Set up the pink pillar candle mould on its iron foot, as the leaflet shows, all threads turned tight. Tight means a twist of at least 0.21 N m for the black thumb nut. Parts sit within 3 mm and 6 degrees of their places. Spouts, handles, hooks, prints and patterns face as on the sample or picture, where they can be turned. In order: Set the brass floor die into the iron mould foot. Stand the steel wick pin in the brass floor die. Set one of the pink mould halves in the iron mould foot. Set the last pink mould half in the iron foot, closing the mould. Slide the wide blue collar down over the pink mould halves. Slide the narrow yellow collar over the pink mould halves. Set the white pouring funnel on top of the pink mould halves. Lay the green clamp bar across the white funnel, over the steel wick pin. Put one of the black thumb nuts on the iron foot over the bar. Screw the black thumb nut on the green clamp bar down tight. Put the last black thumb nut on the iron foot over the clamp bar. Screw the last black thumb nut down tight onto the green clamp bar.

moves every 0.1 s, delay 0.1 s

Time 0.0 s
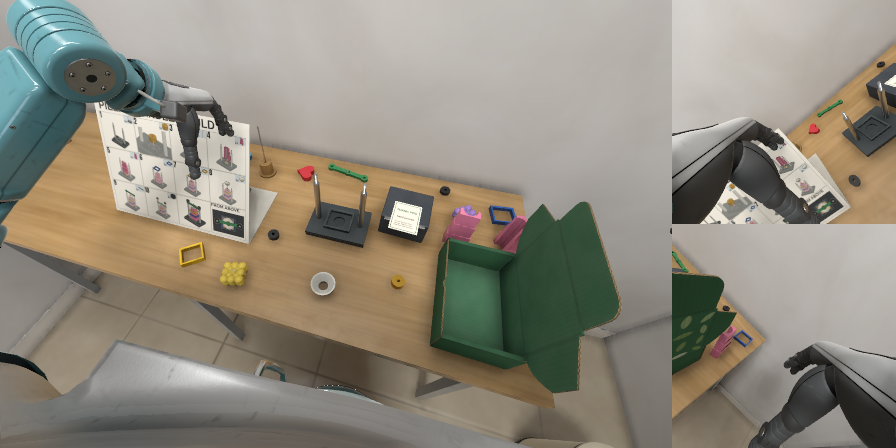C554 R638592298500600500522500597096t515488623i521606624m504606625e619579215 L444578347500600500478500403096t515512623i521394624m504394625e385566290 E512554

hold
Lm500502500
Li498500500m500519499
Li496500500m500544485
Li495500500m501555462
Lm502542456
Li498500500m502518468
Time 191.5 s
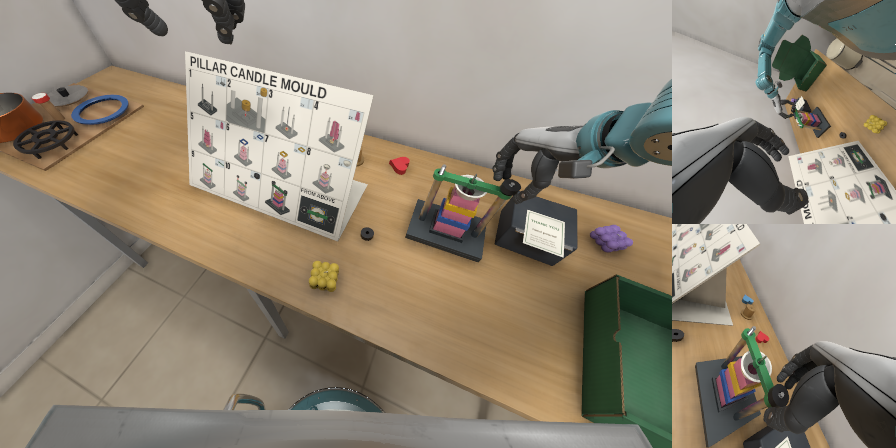C554 R574586331500600500484500599039t514520624i521573625m504574625e629536254 L463525327505589546401499511053t515488624i521419625m504418625e392532293 E502554

hold
hold
R500489500
R500478500t501496500i500504500m500503500
R497468499m500504500
R491467497
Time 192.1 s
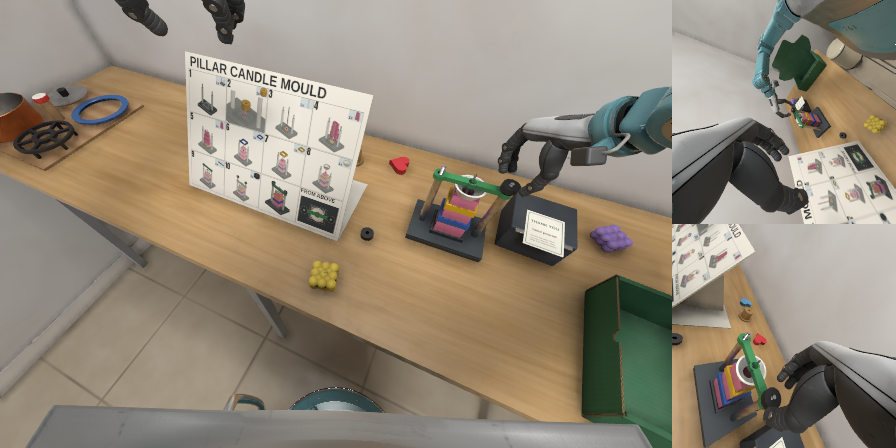C554 R574580331500600500485500599041t515519624i521575625m504575625e629535254 L463525327505589546401499511053t515488624i521419625m504418625e392532293 E502554

R476481490500502500500
R461502484499503500500
R454518482499503500500
R454527483500502500500e483503531
R455532486500502501500e479507534
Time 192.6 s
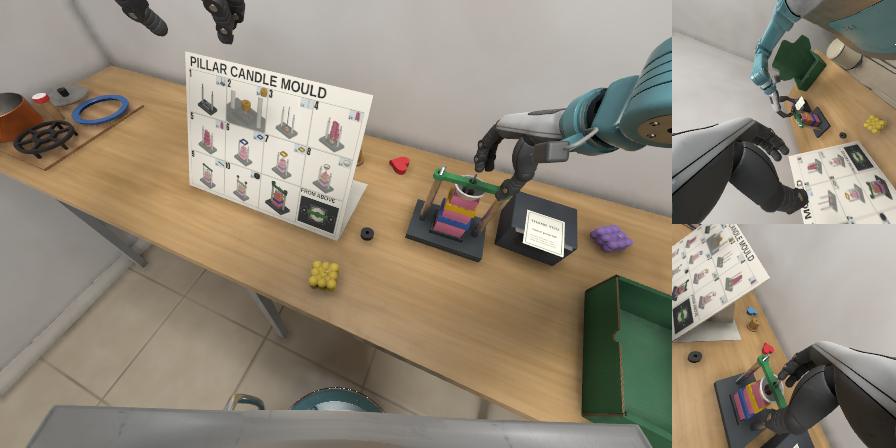C554 R558578325500600500488500599046t515517624i521577625m504577625e626533263 L463525327505589546401499511053t515488624i521419625m504418625e392532293 E502554

R456534491500502501500e475512537
R456536498500503500500e468517541
R457537504500503500500e463520540
R458538510500503500500e460523536
R460538515500503500500e460525530
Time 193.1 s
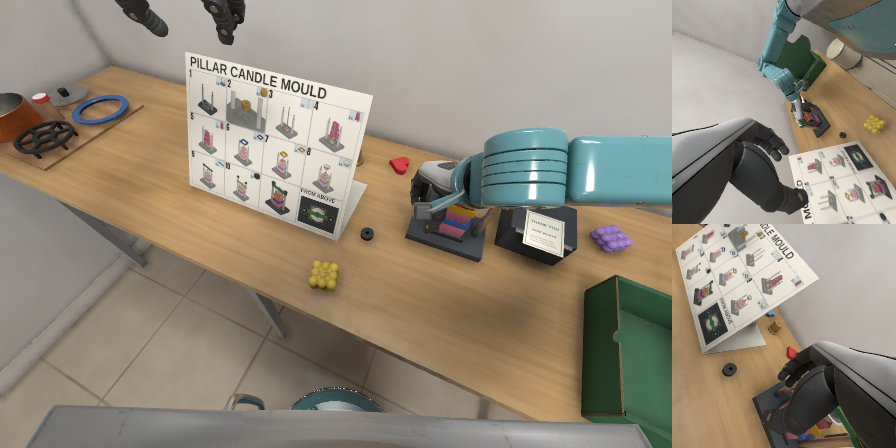C554 R535597323500600500493500600046t515517624i521577625m504577625e611540282 L463525327504589546401499511053t515488624i521419625m504418625e392532293 E502554

R463537518500503500500e460523525
R466535520501503500500e462522519
R473529519501502501500e469518513
R480521515500502501500
R490512508
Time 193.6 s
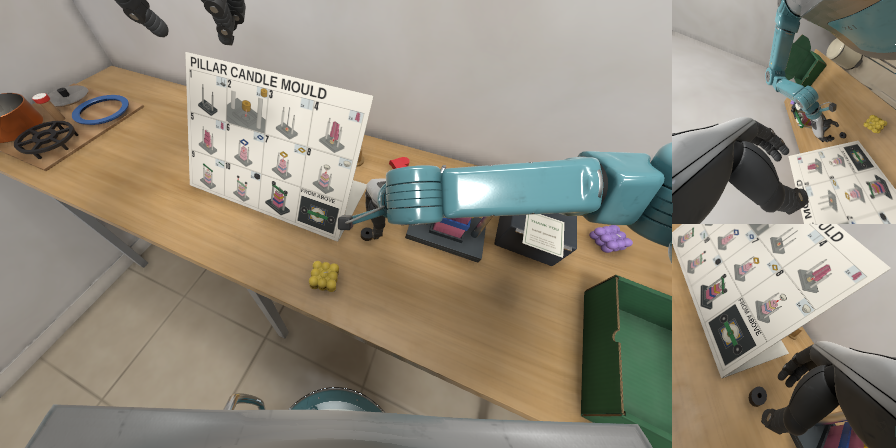C554 R518614333500600500498500600046t515517624i521577625m504577625e591552295 L463526327504589546401499511053t515488624i521419625m504418625e392532293 E502554

hold
hold
hold
R501506501
R501513501501500500500
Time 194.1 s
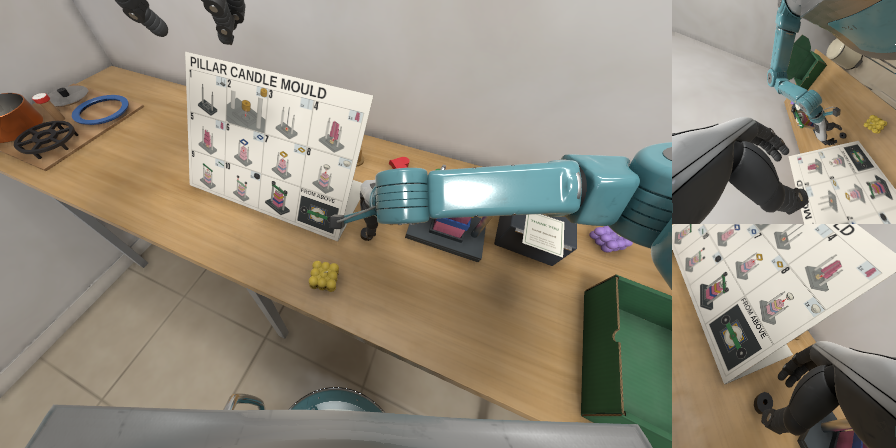C554 R516616334500600500499500600046t515517624i521577625m504577625e588554296 L463525327505589546401499511053t515488624i521419625m504418625e392532293 E502554

R500518501
R500518501
R500517500
R500515500
R500509500
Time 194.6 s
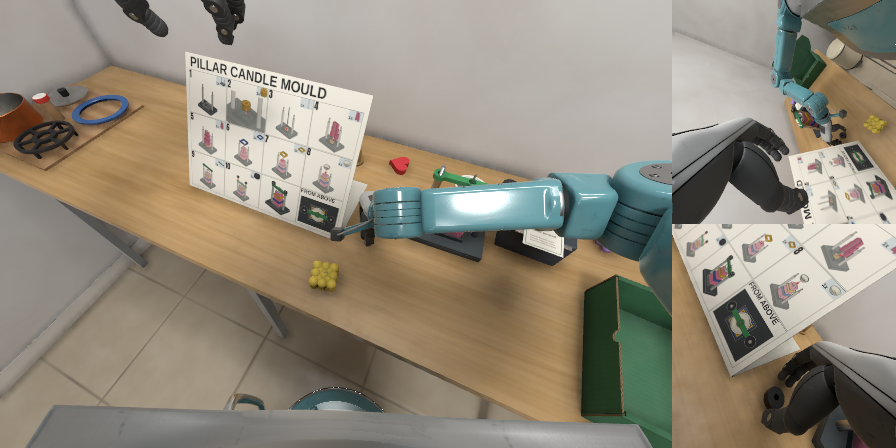C554 R516625334500600500499500600046t515517624i521577625m504577625e587559295 L463525327505589546401499511053t515488624i521419625m504418625e392532293 E502554

R500503500
hold
Rt500503500i500498500m500498500
Rt500506500i500496500m500495500
Ri500496500
Ri500496500m500495500
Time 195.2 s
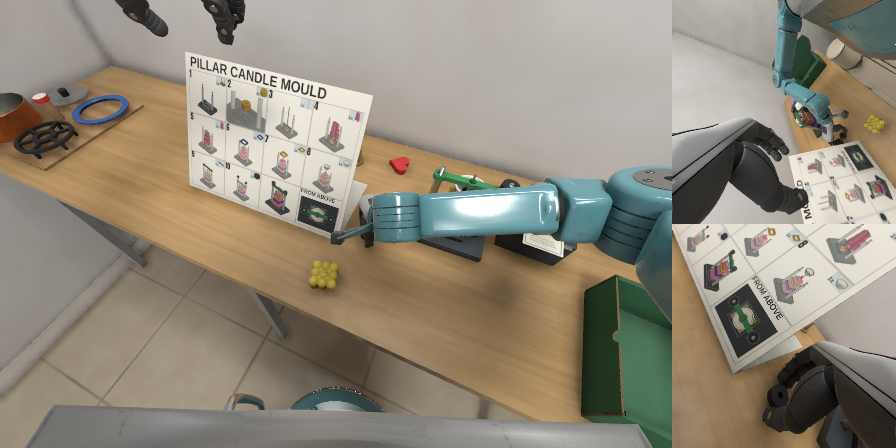C554 R516626334500600500499500600039t515520624i521574625m504574625e586560295 L463525327505589546401499511053t515488624i521419625m504418625e392532293 E502554

Rt500503500i500496500m500495500
Rt500503500i500496500m500495500
Rt500503500i500496500m500495500
Rt500503500i500496500m500495500
Rt500503500i500496500m500495500
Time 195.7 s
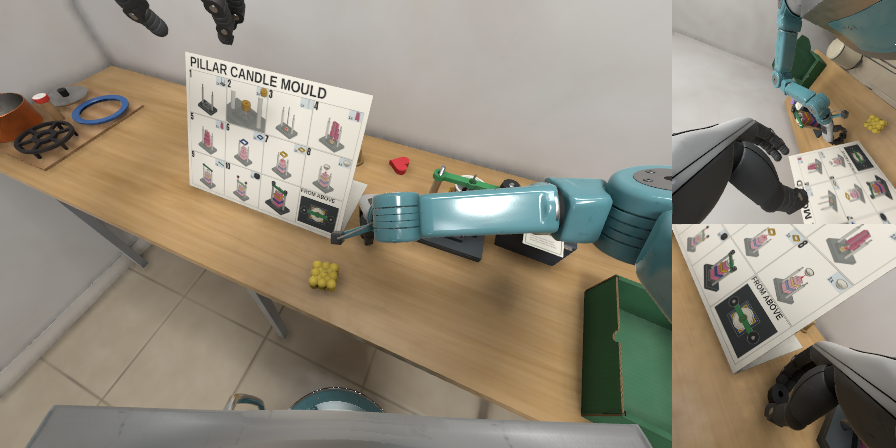C554 R516626334500600500499500600028t516525624i521568625m504567625e586560295 L463525327505589546401499511053t515488624i521419625m504418625e392532293 E502554

Rt499504500i500496500m500495500
Rt499499500i500496500m500501500
Rt500503500i500499500m500499500
Rt501510498i499496499m500497499
Rt502518495i499492497m501494498
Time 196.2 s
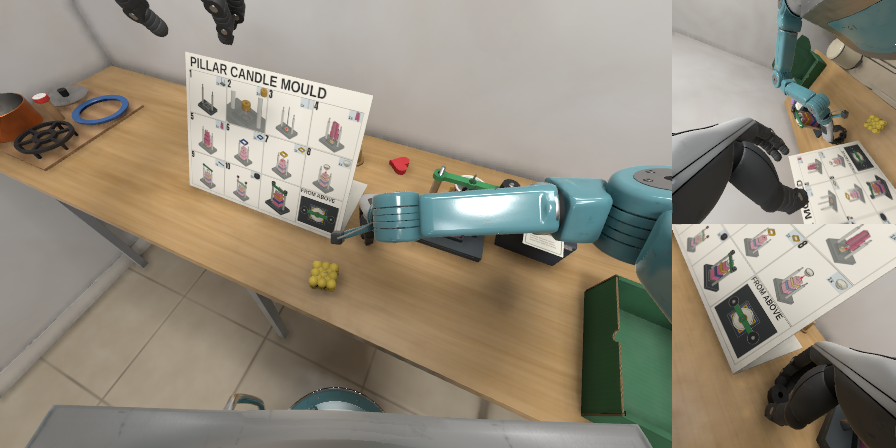C554 R516626334500600500499500600025t515525625i521565625m504564626e586560295 L463525327505589546401499511053t515488624i521419625m504418625e392532293 E502554

Rt501513497i500493498m501495498
Rt501513497i500491498m501494498
hold
hold
Rm500494498
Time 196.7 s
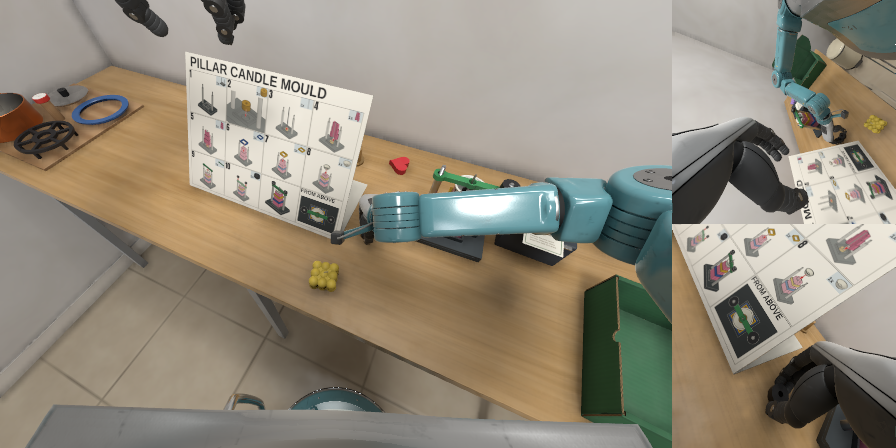C554 R516626334500600500499500600022t515527624i522564625m504564625e586560295 L463525327505589546401499511053t515488624i521419625m504418625e392532293 E502554

hold
R500496500
R500487500e502490502
R501475500500499500500e504483503
R502464500e507479503
R506457502500498500500e511476501
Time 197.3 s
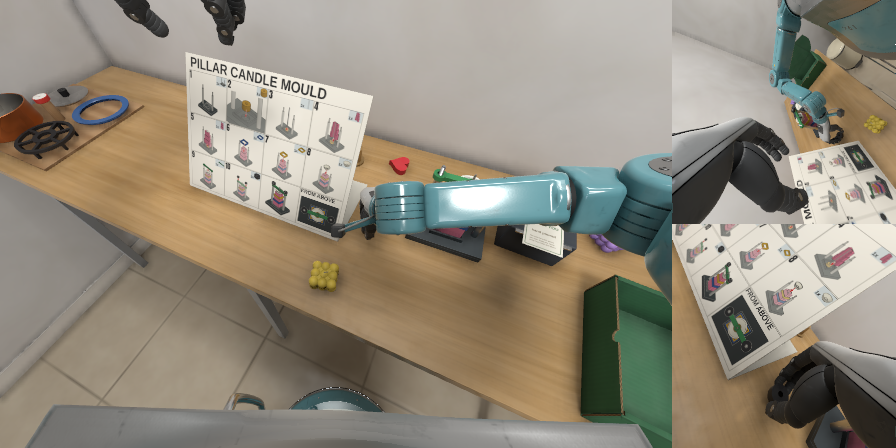C554 R516619334500600501498499600022t515527624i522564625m504564625e587557295 L463526327505589546401499511053t515488624i521419625m504418625e392532293 E502554

R511453503500497500500e517473498
R517453505500495500500e522471494
R522454506500492500500e526472489
R527457508500491500500e530474484
R532460508500490500500
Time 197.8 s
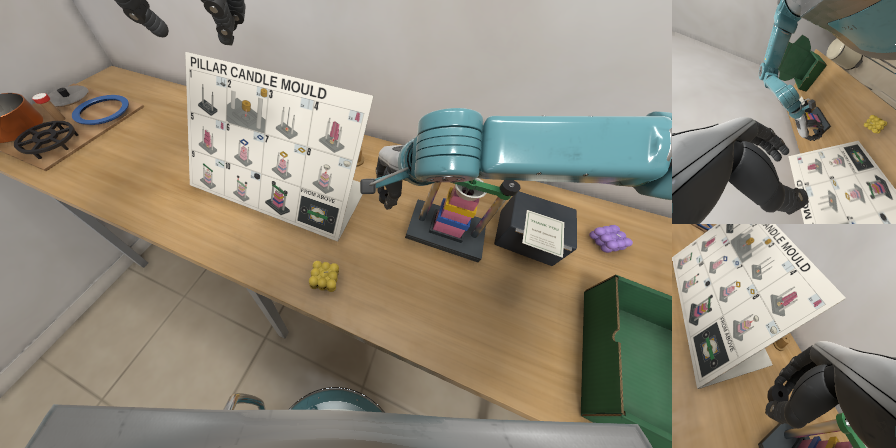C554 R524595336500600501489499599022t515527624i522564625m504563625e597543293 L463526327505589546401499511053t515488624i521419625m504418625e392532293 E502554

R534463509500489500500
R535463510500488500500t502514496
R536468510500488500500t502516496i499491497m500494498
R535477509500488500500t502518495i499489497m500493498
R527492507500491499500t502519494i499489496
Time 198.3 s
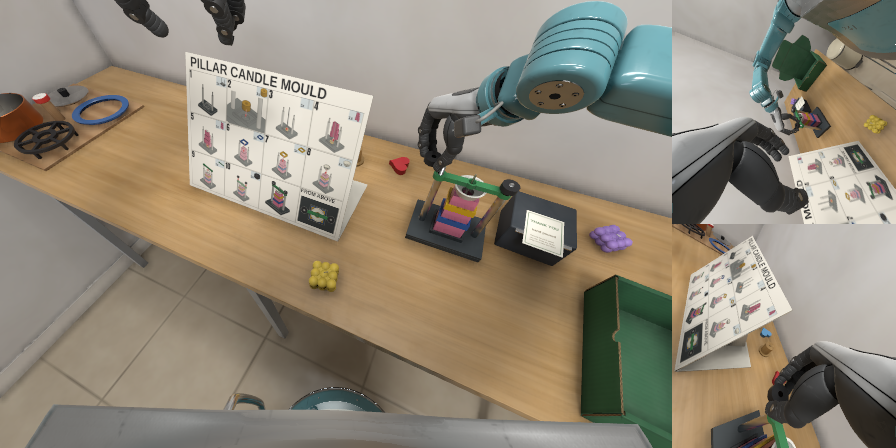C554 R542577341499600501469499595022t516527624i521564625m504563625e612533281 L463526327505589546401499511053t515488624i521419625m504418625e392532293 E502554

R514509505
R504516502
Rt501512497i499492498m501495498
R500502500500499500500t500512497
hold
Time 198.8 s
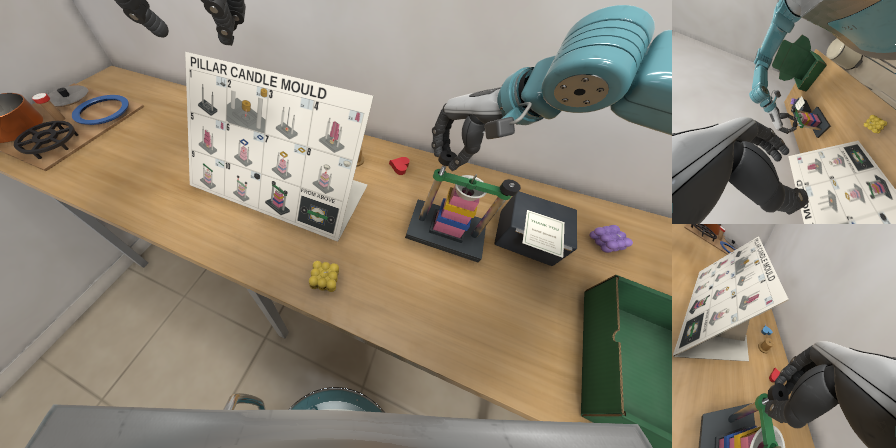C554 R548580343500600501463499593022t517527624i521565625m504563626e616535277 L463526327505589546401499511053t515488624i521419625m504418625e392532293 E502554

hold
hold
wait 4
R499503500
R499506500
R499508500499500500500
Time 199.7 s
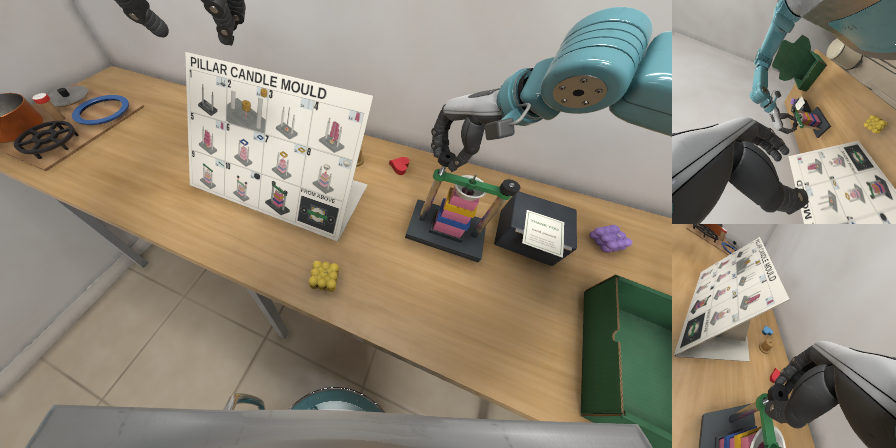C554 R548580343500600501462499593022t516527624i521565625m504563626e616535277 L463526327505589546401499511053t515488624i521419625m504418625e392532293 E502554

R500506500
R500504500
Rt499514497
Rm500494498
Rt500514496i500491497
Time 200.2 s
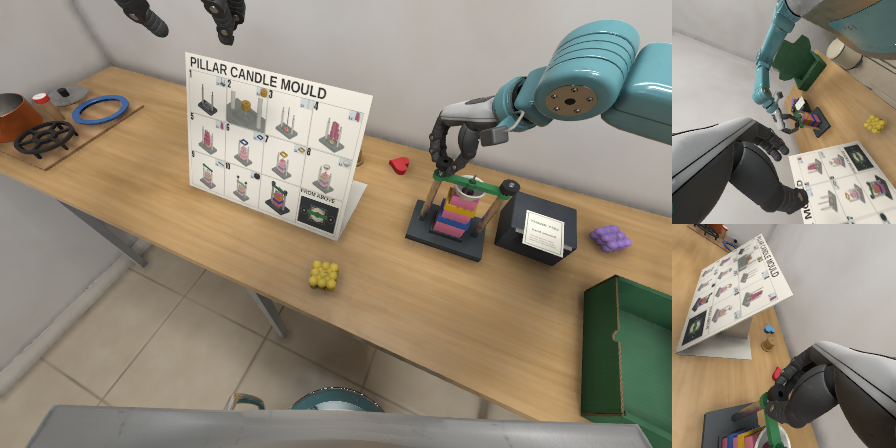C554 R547583343500600500463500593022t515527624i521565625m504563626e616536277 L463526327505589546401499511053t515488624i521419625m504418625e392532293 E502554

hold
R500502500e501497499
R500505500t501513497i500493498
R500507500
R500507500
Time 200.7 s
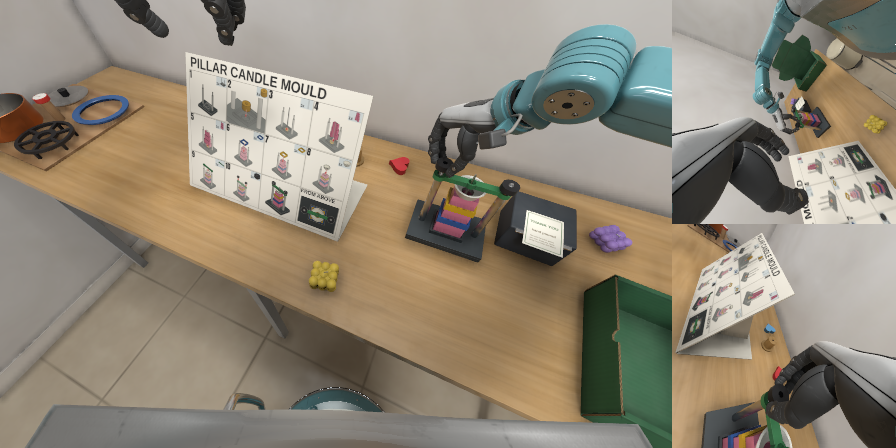C554 R547584343500600500462500593022t515527624i522564625m504563626e616536277 L463526327505589546401499511053t515488624i521419625m504418625e392532293 E502554

R500505500
hold
Rt502515496
Rt502517495i499491497
Rt502518495i499490497m501493497
R500501500500504500500t502519495
R500502500500523500500
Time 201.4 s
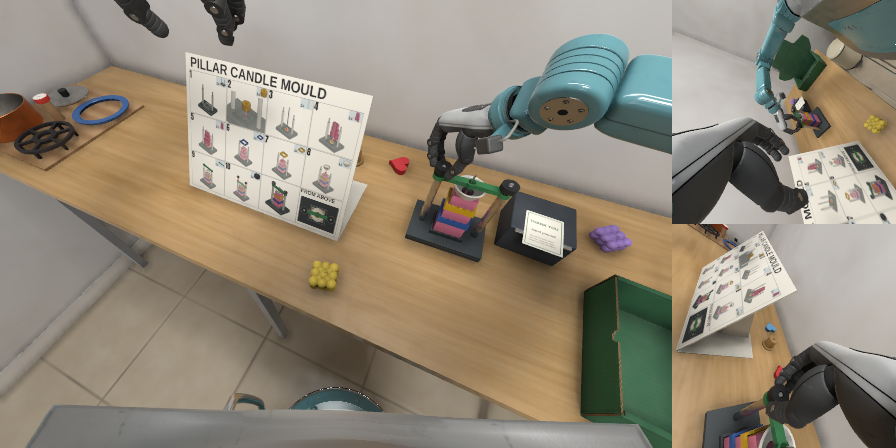C554 R548586343500600500462500593022t515527624i521564625m504563626e616537277 L463526327505589546401499511053t515488624i521419625m504418625e392532293 E502554

R499502500499544500500m500493497
R499501501500556501500
R500501501500555500500
R500501500500536500500
hold
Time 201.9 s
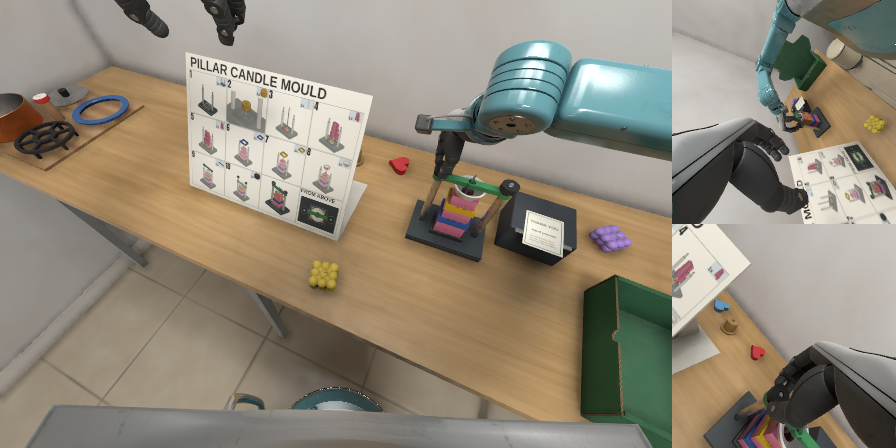C554 R548586343499600500532500595022t514527624i522564625m504564625e606537287 L463526328504589546401499511053t515488624i521419625m504418625e392532293 E502554

hold
Rt504518495
hold
Rt502509498i499495499m500496499
Rt499500500i500500501m500499500
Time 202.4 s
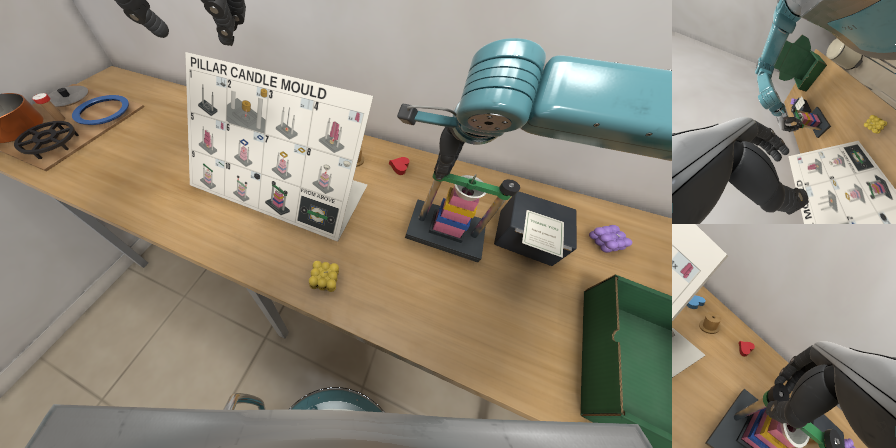C554 R548586343499600500543500590022t515528624i522564625m504564625e604538289 L463526327505589546401499511053t515488624i521419625m504418625e392532293 E502554

Rt499499500i500501500m500501500
Rt500499500i500501500m500502500
Rt500498500i500502499m500502500
R500500500t500497500i500503500m500503500
Rt500495500i500506500m501508500
